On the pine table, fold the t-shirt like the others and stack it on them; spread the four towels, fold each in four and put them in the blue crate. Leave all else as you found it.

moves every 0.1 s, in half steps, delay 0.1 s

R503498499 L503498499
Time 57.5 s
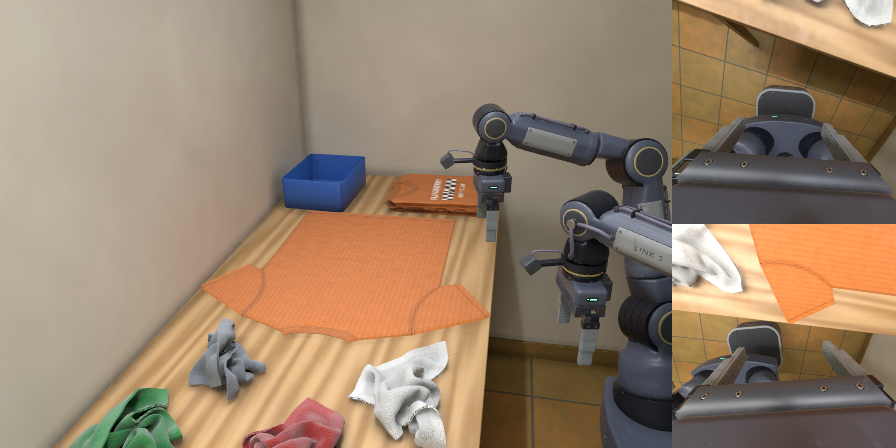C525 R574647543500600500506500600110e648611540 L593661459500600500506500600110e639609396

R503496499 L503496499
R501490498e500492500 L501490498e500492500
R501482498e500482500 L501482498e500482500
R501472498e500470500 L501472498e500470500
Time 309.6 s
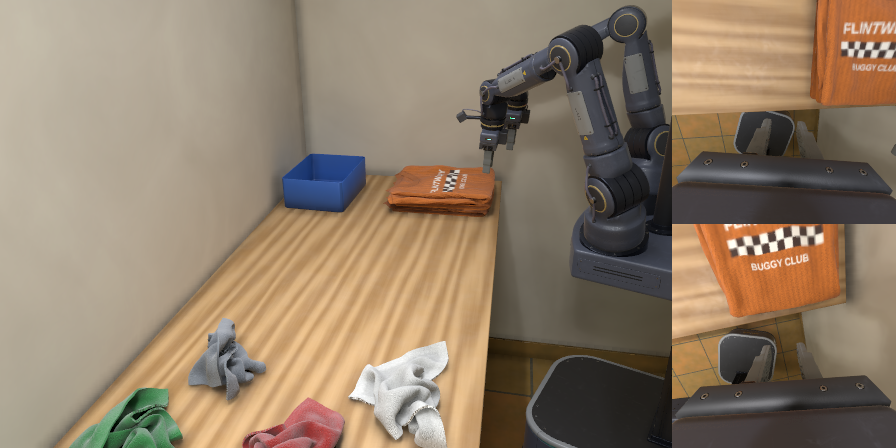C525 R631655710499600509542492591036e695560674 L600655659499600510541492591039e628562588

R503494469488526500500 L477494462487524499500
R505496477491520499500 L482496469490518501500
R504498483493514500500 L486496477493514500500
R503498492496506500500 L494498487
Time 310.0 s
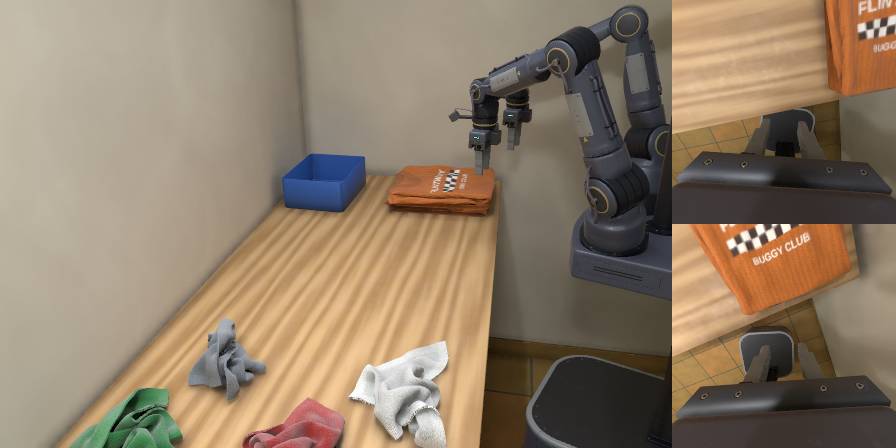C525 R632654704500600502556499583039e696560674 L595654651500600501556499583039e627563587

R502498497
hold
hold
hold
hold
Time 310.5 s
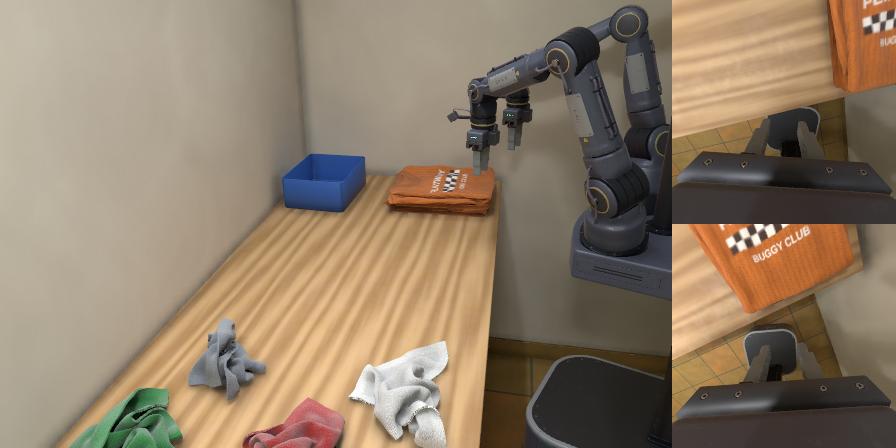C525 R632654704500600500558500582039e695560674 L594654650500600500557500582039e627563587

L504500500
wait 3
R501498498 L501498498
R501488498e497490498 L501488498e502490501
R501472498e497474498 L501472498e502472501
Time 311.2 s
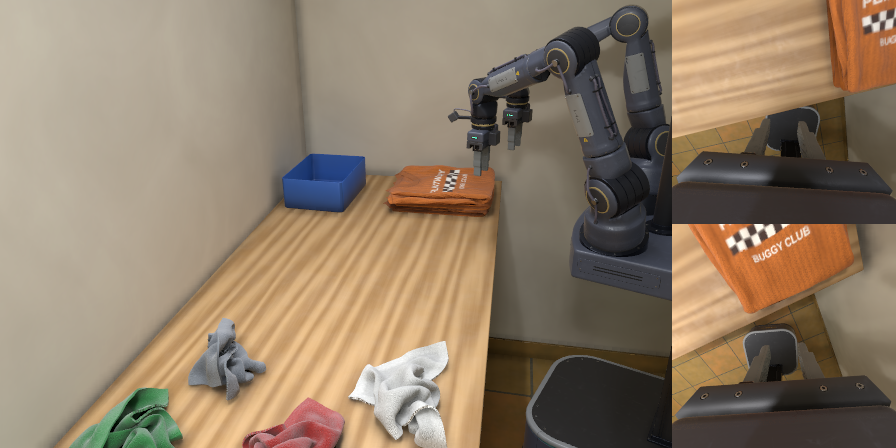C525 R632653704500600500558500582039e695560674 L594653650500600500557500582039e627562587

R501458498e498460499 L503456499e502460501
R503456499e497456501 L503454499e499456502
R503462499e496460500 L500462500e498460503
R501478498e496476500 L501480498e498476503
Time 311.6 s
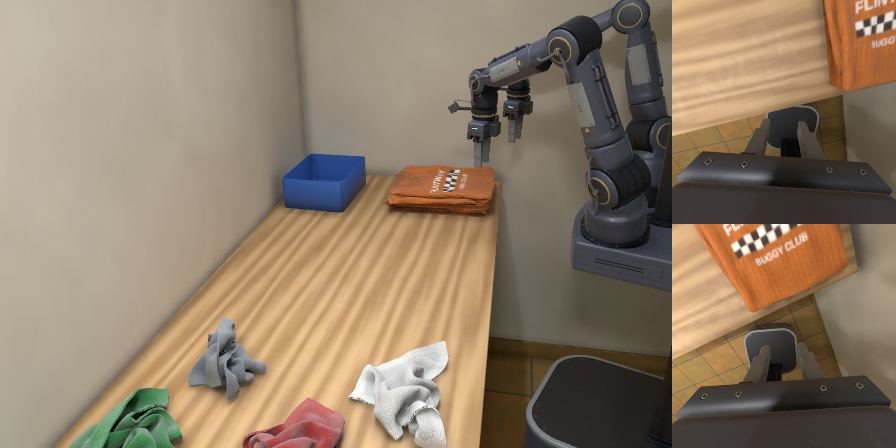C525 R632645704500600500558500582039e695551674 L594645651500600500557500582039e627554587

R501492498
hold
hold
hold
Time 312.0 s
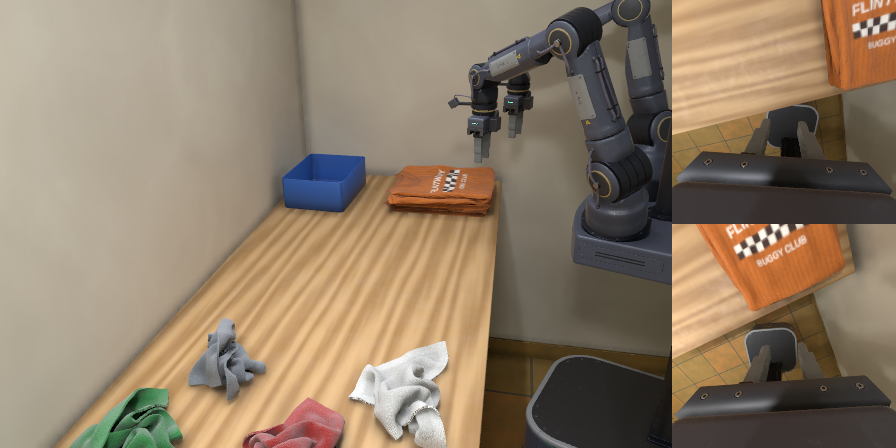C525 R632644704500600500558500582039e695550674 L594644650500600500557500582039e627553587

hold
B500502500
B500507501
L501498498 B499514502
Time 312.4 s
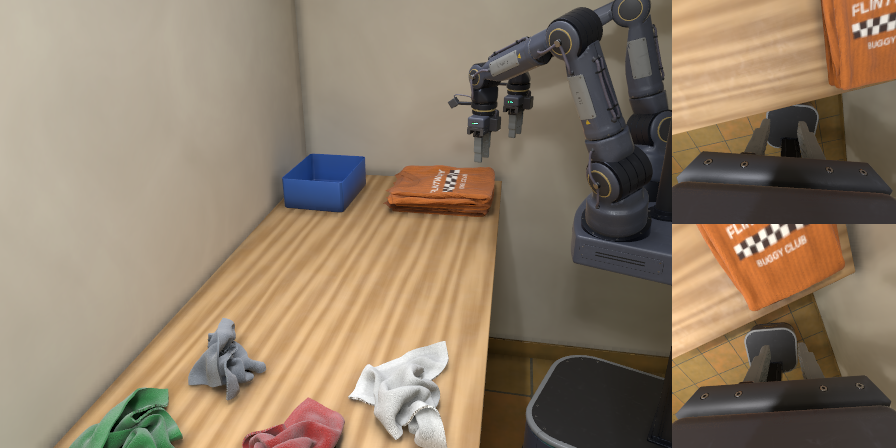C525 R631644702500600500557500582039e695550673 L594644649500600500557500582039e626553586

B498521502
B498527503
B498534504
B498539505
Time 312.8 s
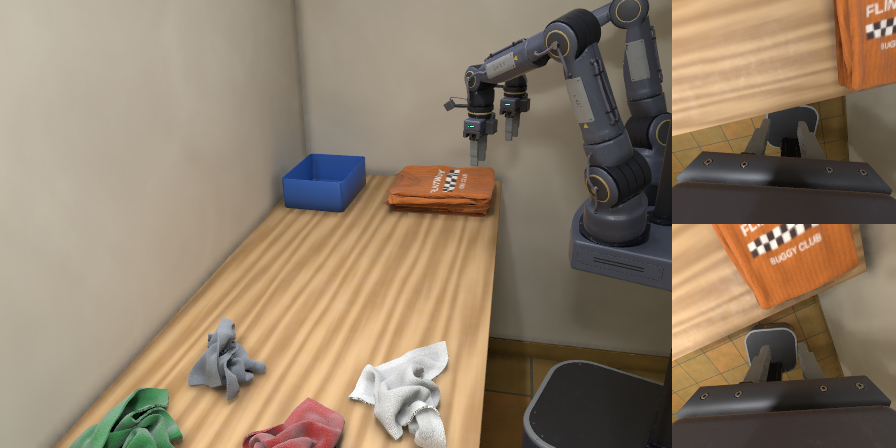C525 R625644693500600500557500582039e689550664 L588644640500600500557500582039e621553577

B497546505
B497550505
B497555506
B496560507
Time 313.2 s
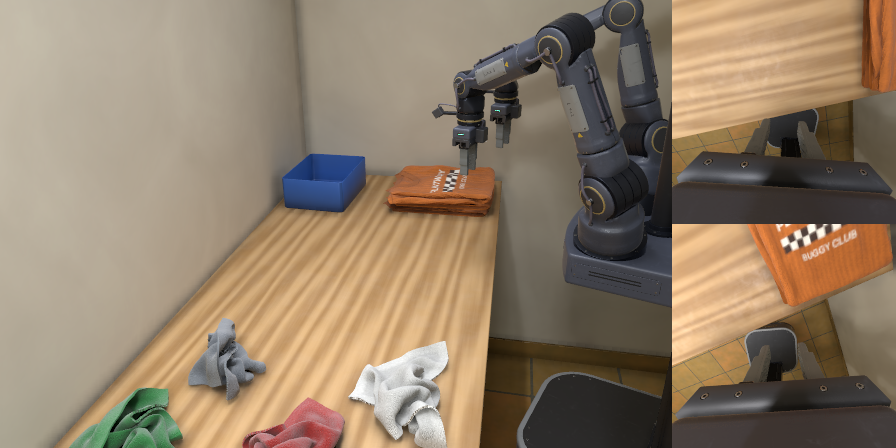C525 R613644675500600500555500583039e677550646 L577644621500600500555500583039e611553558

B496563507
B496567507
B496571508
B495574509
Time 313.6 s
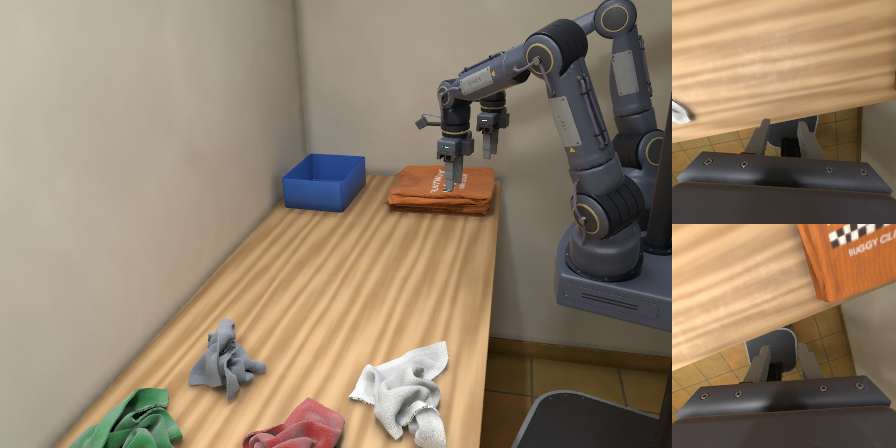C525 R597644650500600500554500584039e662550622 L562644595500600500554500584039e598553533

B495575509
B495577509
B495577509
B495577508
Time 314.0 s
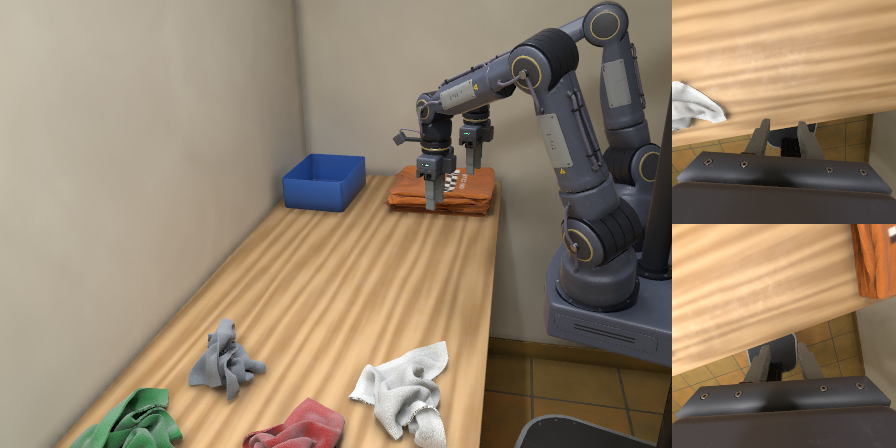C525 R579644620500600500551500586039e645550594 L546644564500600500551500586039e583553503

B495576508
B495576509
B495575509
B495573508
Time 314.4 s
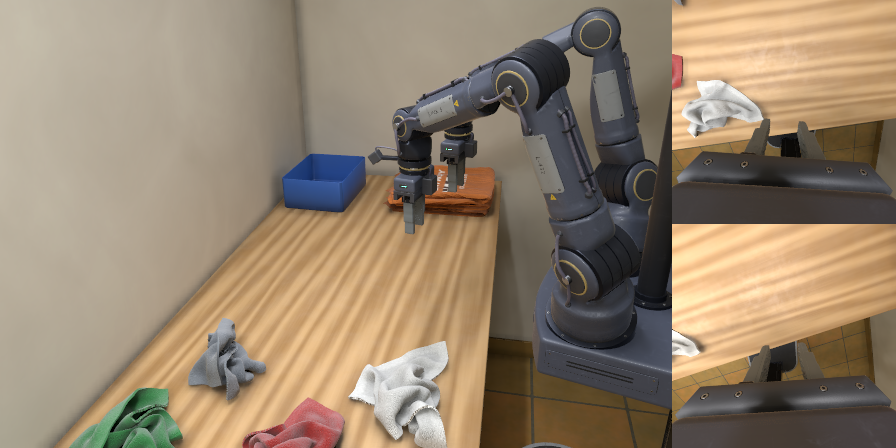C525 R563644590500600500549500587039e629550566 L531644534500600500549500587039e570553474

B496569507
B496566507
B496562507
B496556507
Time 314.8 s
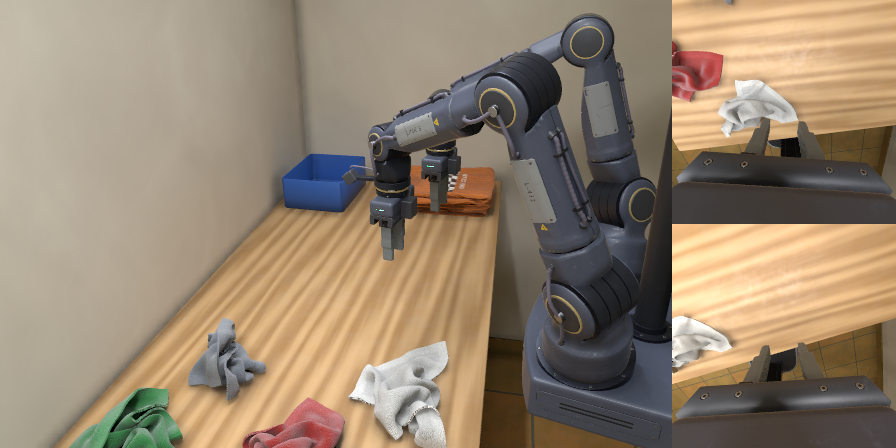C525 R549644563500600500548500588039e616550541 L518644506500600500547500588039e558553447

B497551506
B497546505
B497542505
B498535504
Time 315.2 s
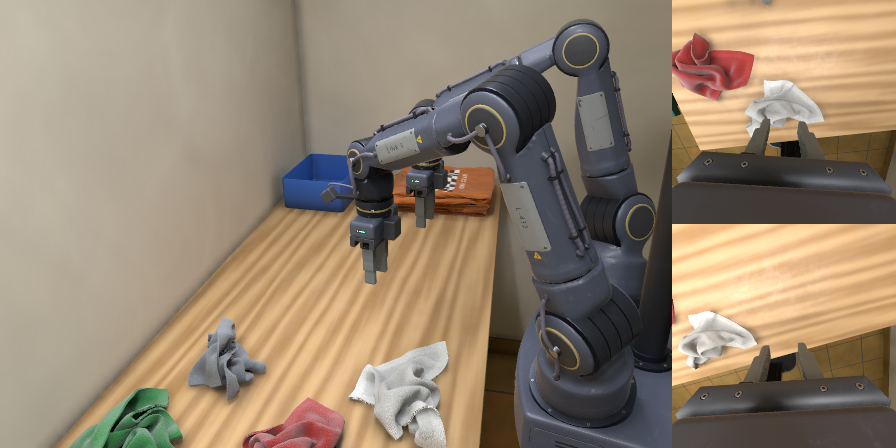C525 R539644544500600500546500589039e607550523 L510644487500600500546500589039e551553428

B499529503
B499522502
B499516502
B499510501
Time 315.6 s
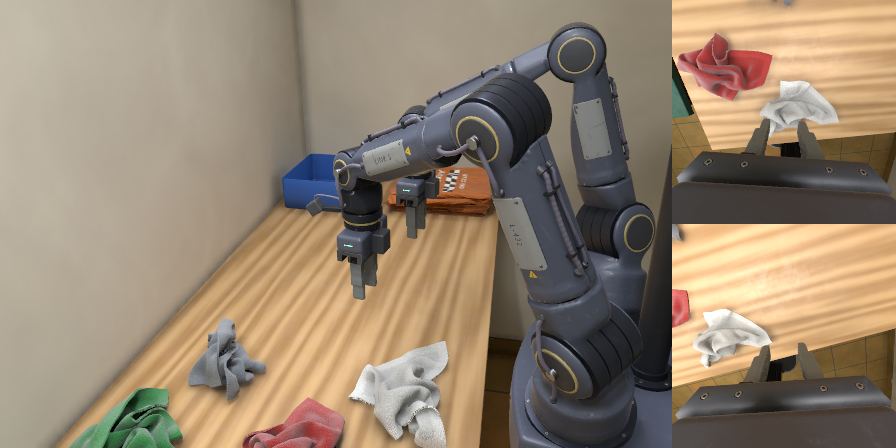C525 R534644534500600500545500589039e602550514 L505644476500600500545500589039e547553419

hold
hold
hold
hold
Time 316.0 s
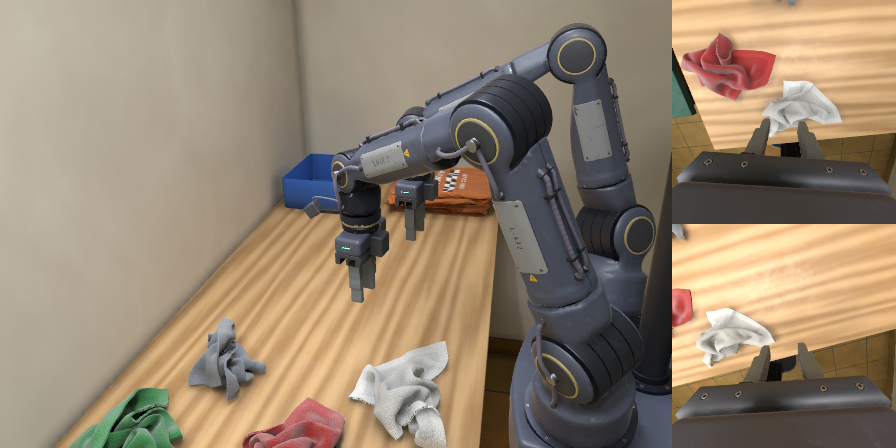C525 R534644534500600500545500589039e602550513 L505644476500600500545500589039e546553418

hold
R504500493500498500500 L500500500500506500500
R508500488500494500500 L498500503500514500500
R511502483499490502500 L497502505501524498500
R510506480499488502503 L496506507501528498500
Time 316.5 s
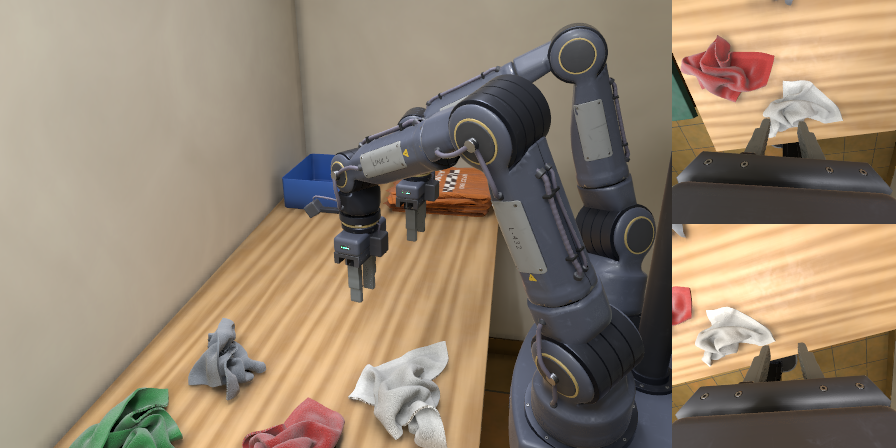C525 R535644532500600500543500590039e603550513 L505644477500600500551500586039e545553418

R512512477497488501500 L495512508501534498500
R513516475498486499500 L494518510501538498500
R513520475498486499500 L495522508501538498500
R513526475497486501500 L495526508501538498500
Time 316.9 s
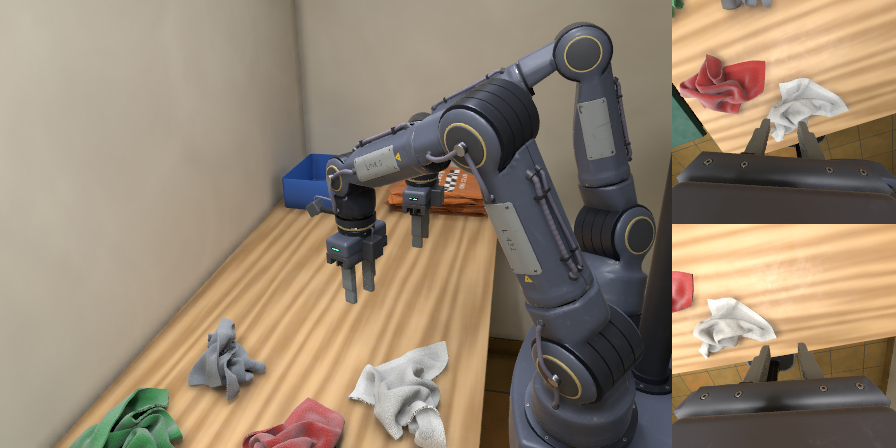C525 R538648527500600499533501594042e604550513 L503648479502600500573498569039e542555420

R512530477497486501500 L497532508501540498500
R513534480497484501500 L495536508501540498500
R513536480499484502500 L496538507501538498500
R510538480499486502500 L496540507501536498500
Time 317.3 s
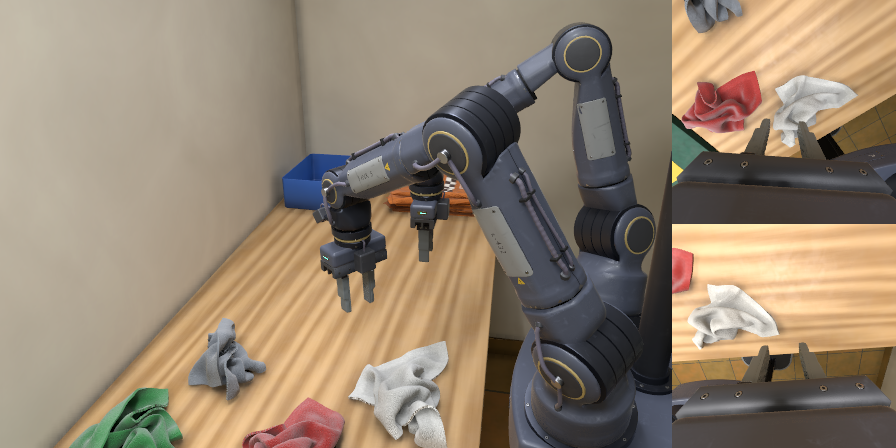C525 R539654524500600497524503597042e603550513 L502654480504600500587497549039e537558423

R510540480499486502500 L498544506501538498500
R511544483498486499500 L497546505501538498500
R511546483498484499500 L497548505501538498500
R508546484497484501500 L497550505501538498500
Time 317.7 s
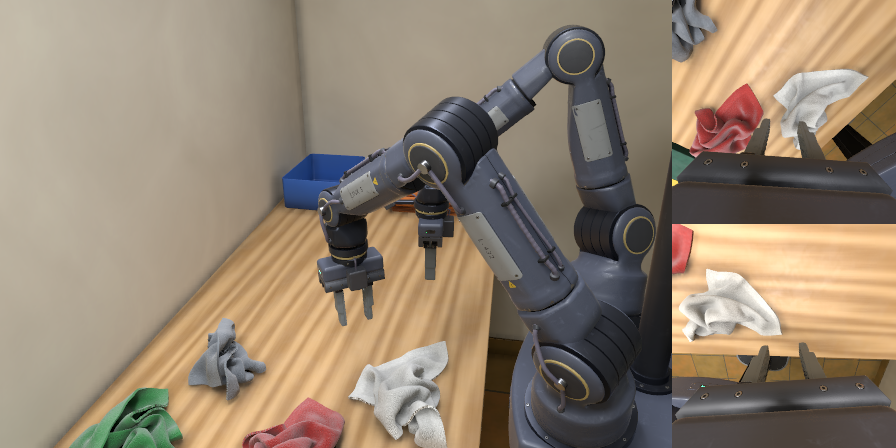C525 R541663520500600496514504599042e598551513 L501664482505600500597495523039e531562427

R508550484497486501500 L497552505501538498500
R509554487499486502500 L497556505501538498500
R509562487499486502500 L498564503501538498500
R508570488497486501500 L500574504503538499500
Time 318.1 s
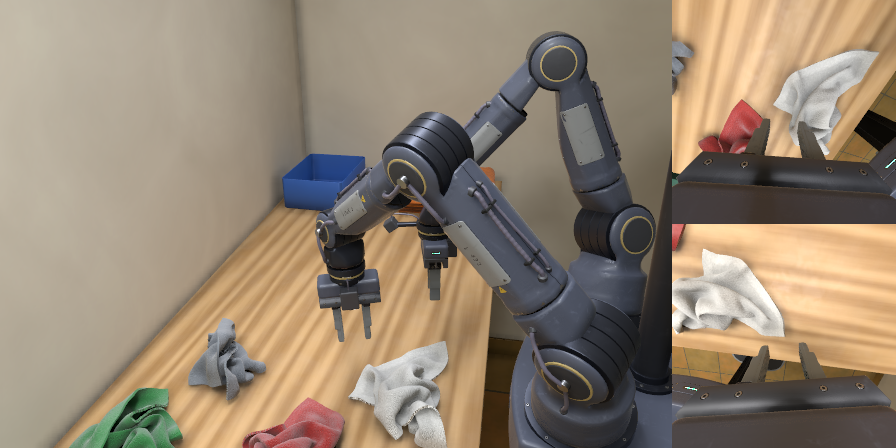C525 R543676516500600495502505600042e590555514 L500677483507600498599493492039e524569431

R506570490497488501500 L500574504503534499500
R505564492499488502500 L499568502501528498500
R504550493499492502500 L500552500500522500500
R505536496500494500500 L500538500500516500500
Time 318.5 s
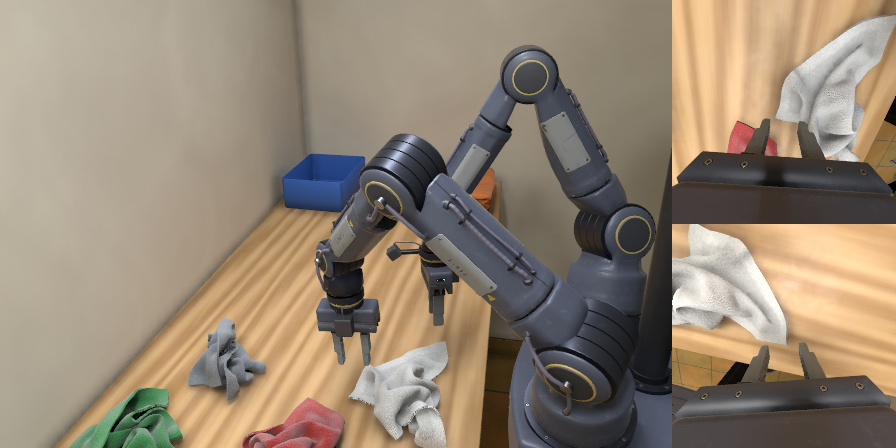C525 R544688515500600494494506600042e579561516 L499690484507600498596492473039e518577435

R504516498 L502518501
hold
R501498498 L501498498
hold
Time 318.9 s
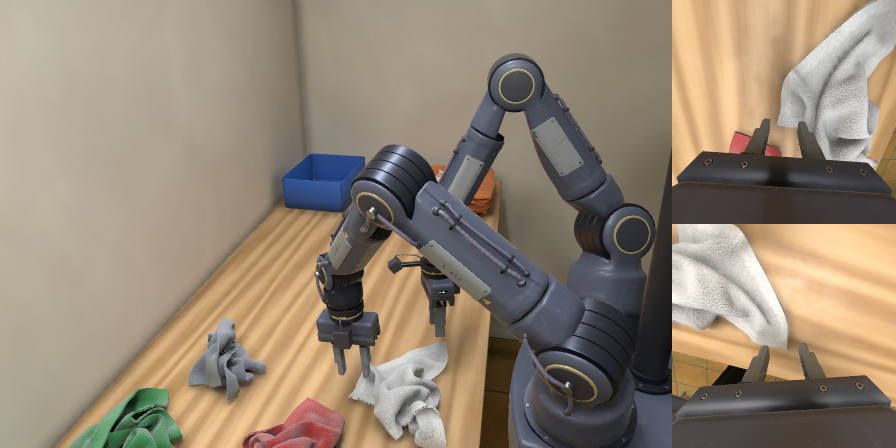C525 R544691515501600494493507600042e577562516 L499694484507600497594492468039e516578436

hold
hold
R502500501
hold
hold
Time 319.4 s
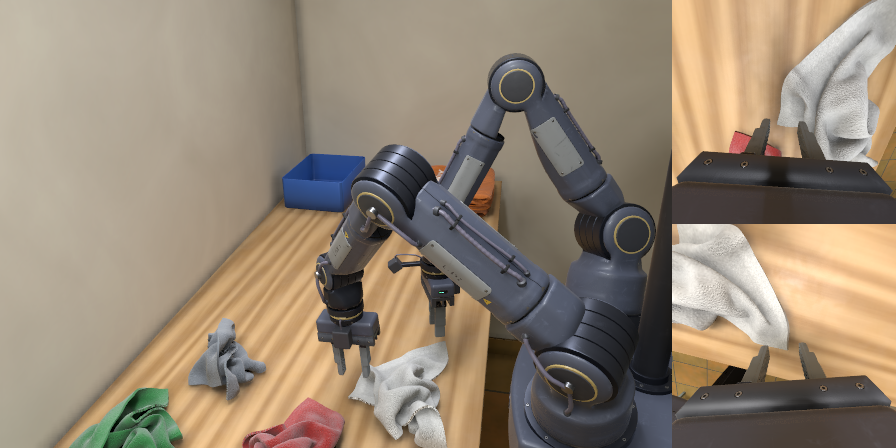C525 R544691515501600494493507600042e577562516 L499694484507600497595492468039e516578436

R500498500
hold
hold
R503504499 L503502499
R503510499 L504506498
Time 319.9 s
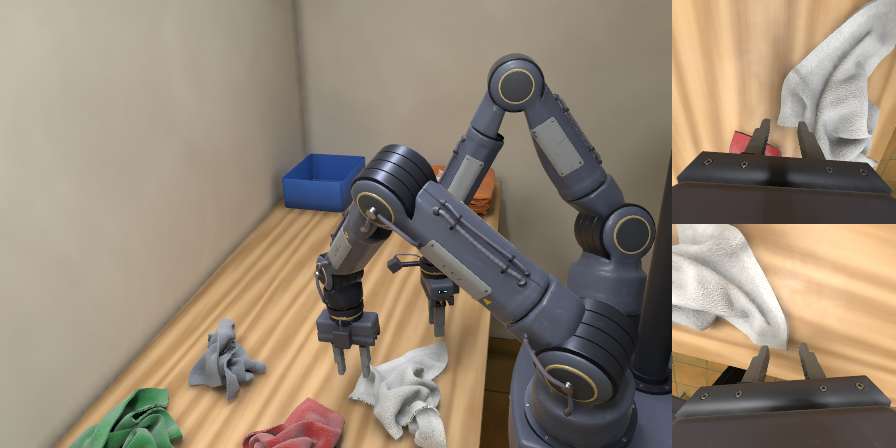C525 R544691515501600494493506600042e577562516 L499694484507600497595492468039e516578436

R501516498 L503510495
R501518498 L503512495
R503522499 L502516497
R503526499 L504520498
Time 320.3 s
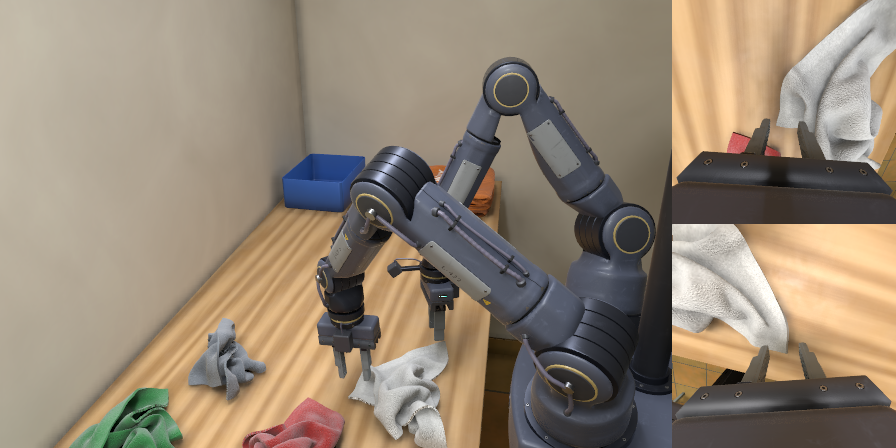C525 R544695515501600494493506600042e574565516 L499696483507600498595492468039e516579437

R501528498 L502522497
R500526500 L503522495
R502526501 L502522497
R503526499 L503522499
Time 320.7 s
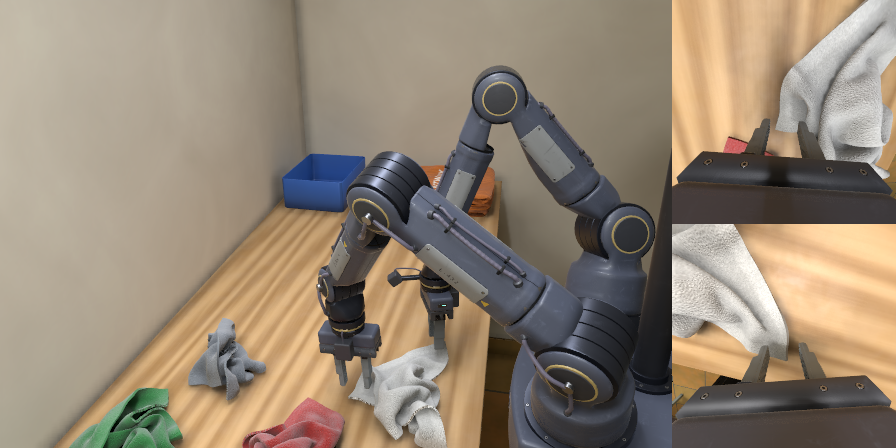C525 R544701515501600494493507600042e569569517 L500701482507600497595492469039e514582438

R501522498 L502520501
R501518498 L503518499
R500514500 L501514498
R502510501 L501510498
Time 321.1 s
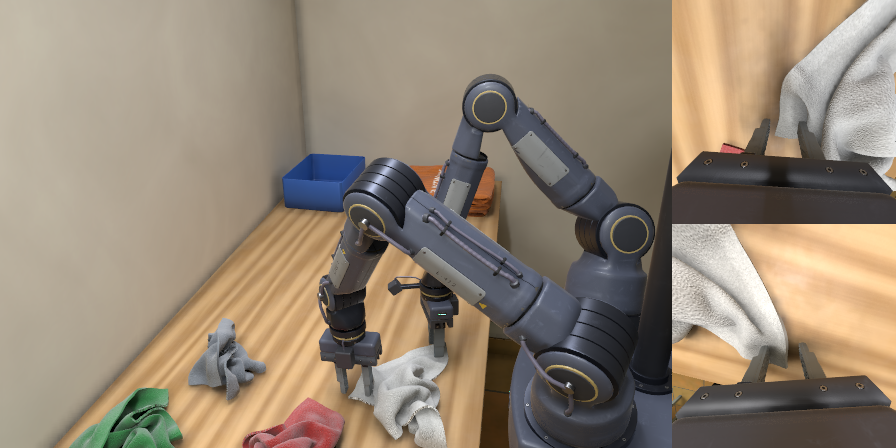C525 R544705515501600493493507600042e566572518 L500705483507600497595492468039e513585440

hold
hold
R502504501500500500497 L501504498500500500496
hold
hold
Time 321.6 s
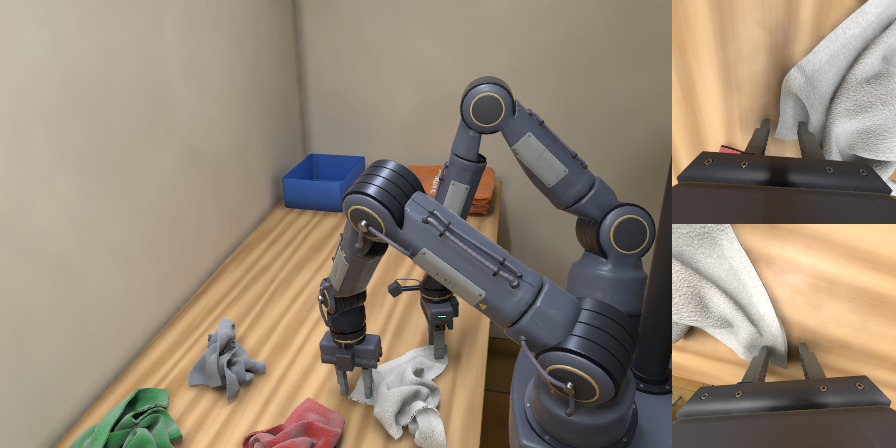C525 R544706515500600493493507600042e566572518 L500706483507600498595493468039e513585440

R501504498
hold
hold
R501504498500500500496 L503504499500500500496
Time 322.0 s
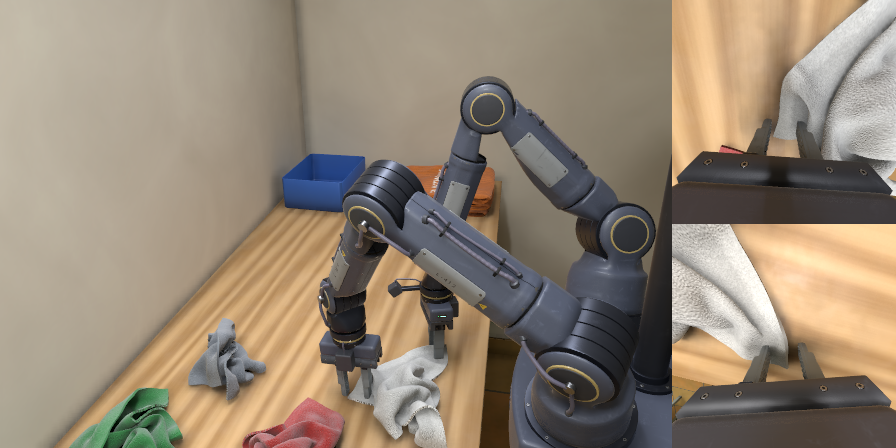C525 R544706515501600493493507600039e566572518 L500706483507600498595492468035e513585440

hold
R502504497497500501496 L506504499498500499495
R502504494
R502504494498500499495 L507504497499500497497
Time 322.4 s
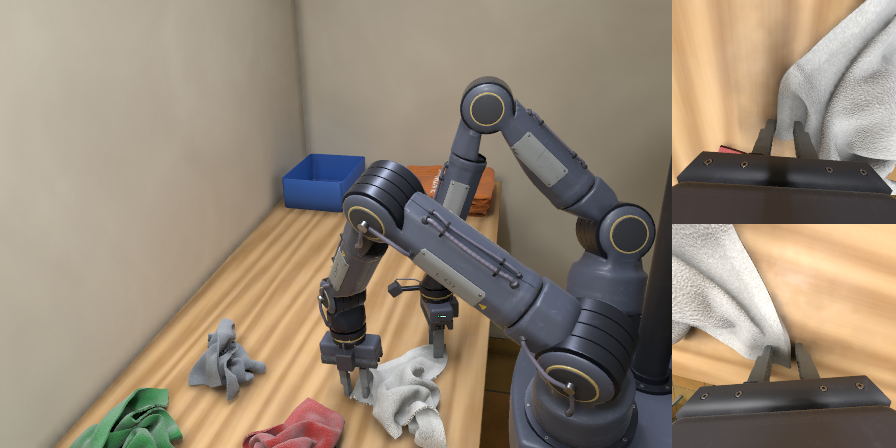C525 R544706514500600492493508599032e566572519 L500706482508600497595492468027e513585440

R503504492
R503504492497500501496 L507504497499500497496
R504504491 L509504497
R503504492497500501495 L508504498499502497497
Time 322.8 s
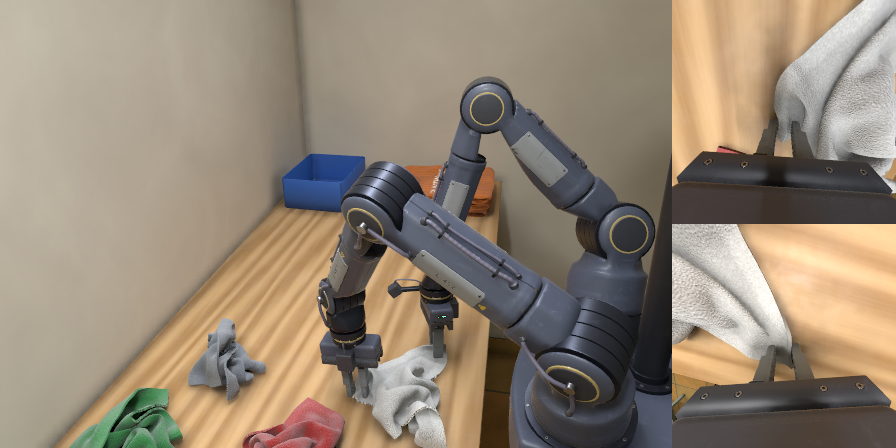C525 R544706513500600491493509599023e566572520 L501706482510599497594490469020e512585440

R504504491496500500500 L509504497499502497500
R503504495496500500496 L508504495499500497497
R504504493496500500500 L509504497498500496500
R504504493496500500496 L507504497499500494496
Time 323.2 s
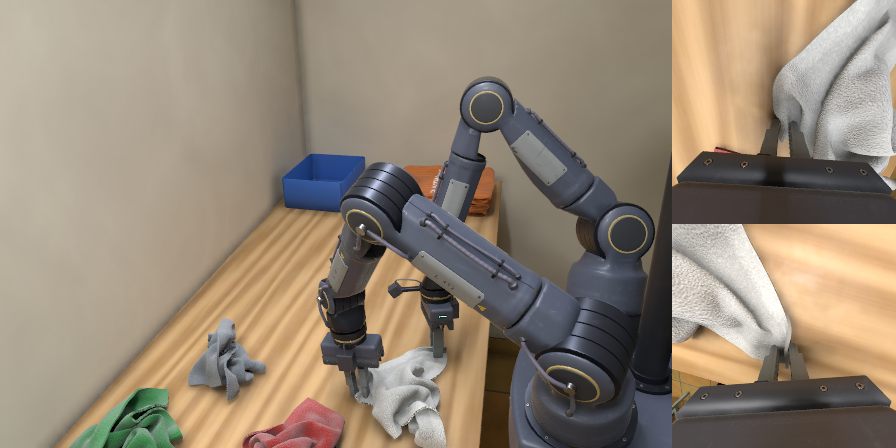C525 R544706512500599488493512599014e566573522 L502706482512599496594488468014e512586439

R504504491494500498500 L509504497499500494500
R503504492494500498494 L507504497499500494495
R504504491491500499494 L509504497497500493495
R503504492491500499500 L507504497497500491500
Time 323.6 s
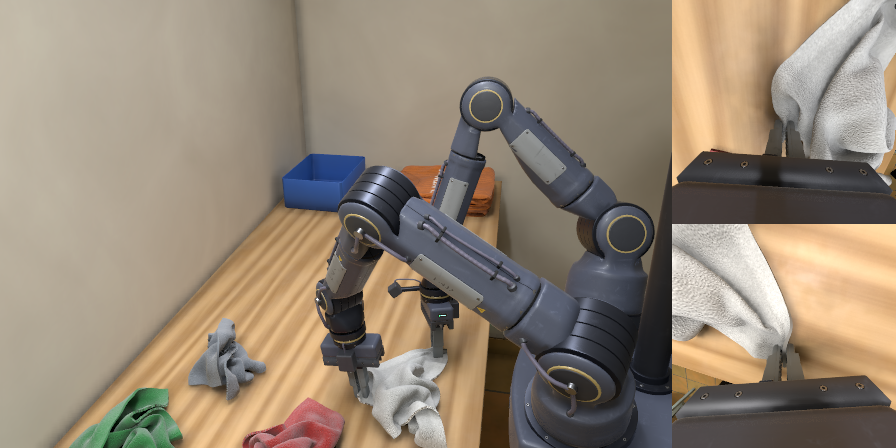C525 R544706511501599483493517598006e567573526 L503706482516599495593483468005e511587438

R503504495488500500500 L507504497497500491500
R503504492488500500500 L507502497497500491500
L507502497497500493500
R503504495
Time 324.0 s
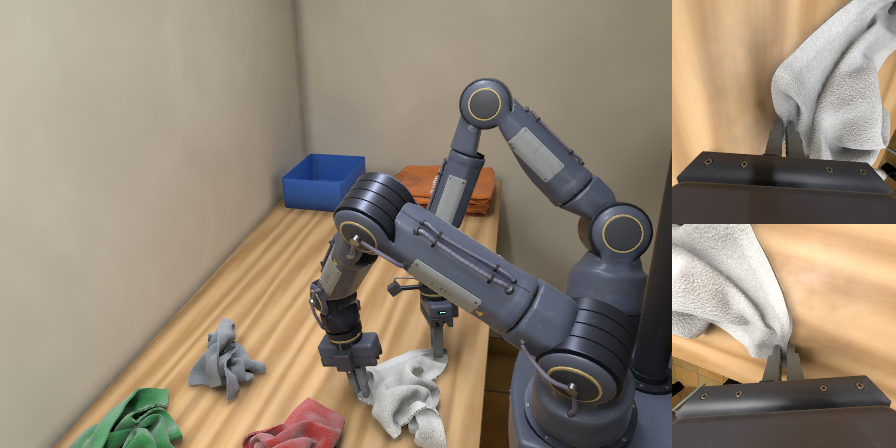C525 R544706510501597477493523597006e568575531 L503706482521597493592478469005e510589438

hold
hold
R502490497500498500500 L505488496
R501472498500496500500e515480488 L504472498
R497452501500496500500 L500450500
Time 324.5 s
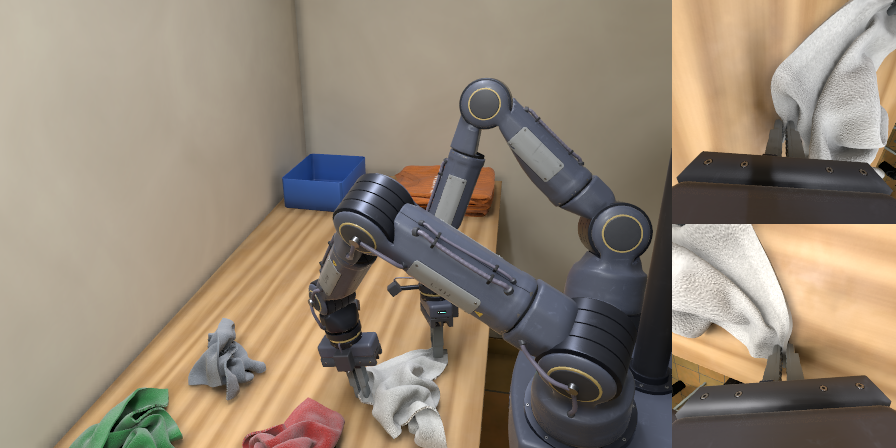C525 R544703510502597477491523597004e570573530 L503703481522597493592477469005e510587437

R494438506502494501500 L499436502500502500500
R489426510502488501500 L496424500501502503500
R488418511503482502500 L493420500502502504500
R484420514503480502500 L490420501502502504500
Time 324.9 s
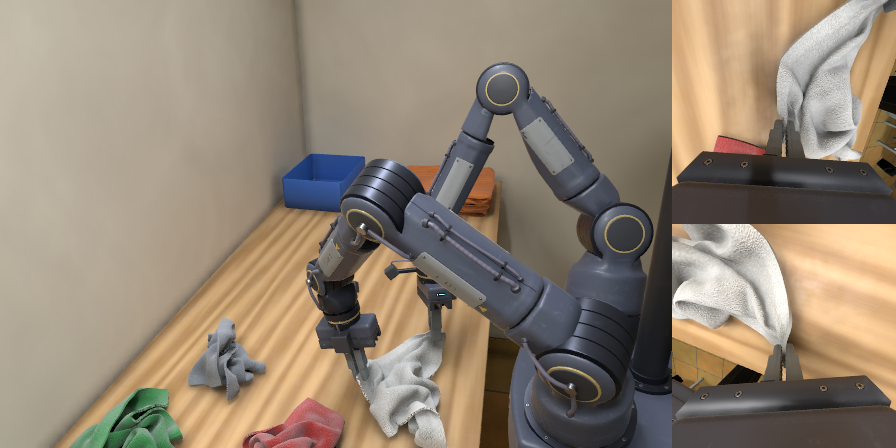C525 R542691512503598478486522596004e580564527 L502691481520598493592479468005e515579432

R480418516505480503500 L489418502501504503500
R476420518505482503500 L486420503501504503500
R476422518503480502500 L486422503502502504500
R474424519503480502500 L484422502501502506500
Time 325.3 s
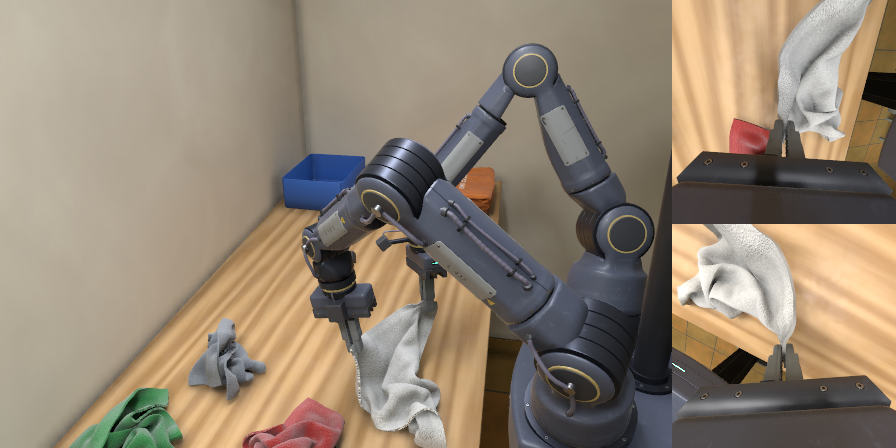C525 R538674515503598482472518594004e589558526 L500675482518598494592481465005e520572428

R472422522503480502500 L484422502501504506500
R472426522505478503500 L482426503502504504500
R470426524505474503500 L482426503502504504500
R469426523507470504500 L482426503503504507500
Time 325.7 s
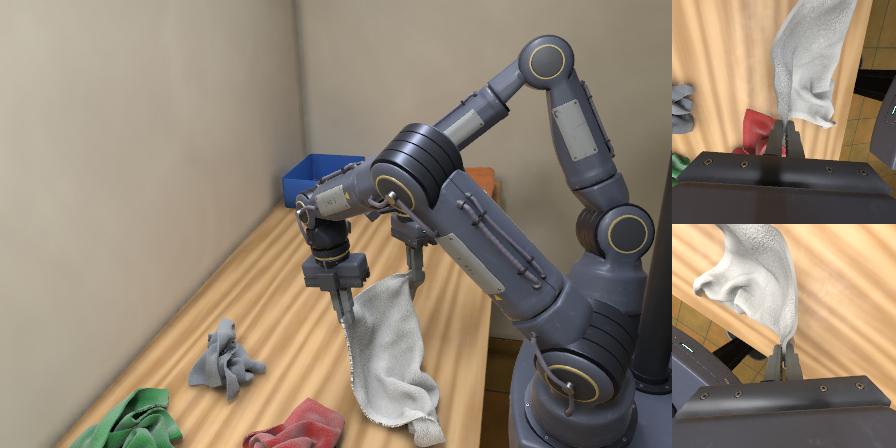C525 R532659520504599485457515589004e594556526 L496659483514599495592485463005e524567424

R467426526507468504500 L481426504502504508500
R466428528507466504500 L479428503502506508500
R464432529507466504500 L479430503503506507500
R462432530507468504500 L476430504505504508500
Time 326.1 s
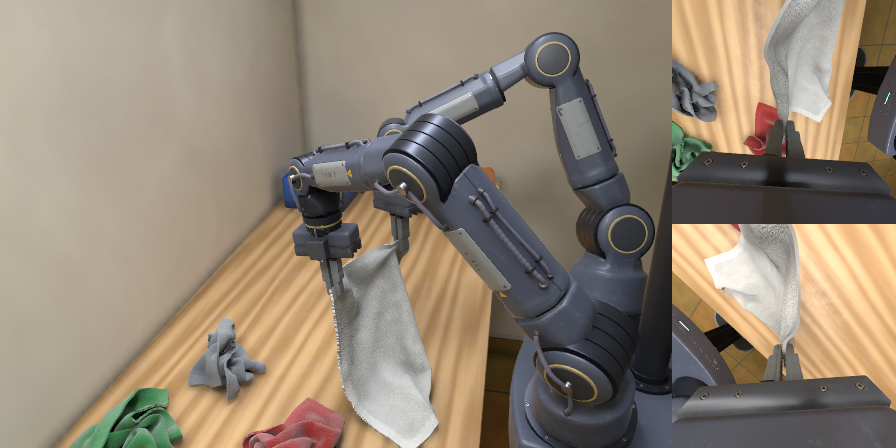C525 R524644526504599490437510577004e595556527 L491644484509600496591490460005e527564422

R462432530507468504500 L476432504505504508500
R459434531507468504500 L475434503503506507500
R458436532507468504500 L475436503502506508500
R462444530506470506500 L479444503502504508500
